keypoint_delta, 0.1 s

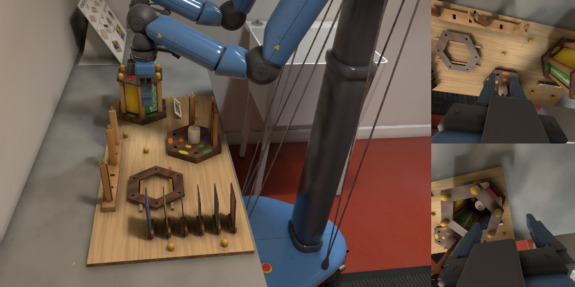R -233 511 1277, 0 100 0, -13 0 99, 94. L -169 525 951, 0 100 1, -13 -1 99, 32. Base. Camera 726, 3 58 82, 100 -4 0

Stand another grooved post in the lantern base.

R500500500 L455502459500501496500500496 B500500500
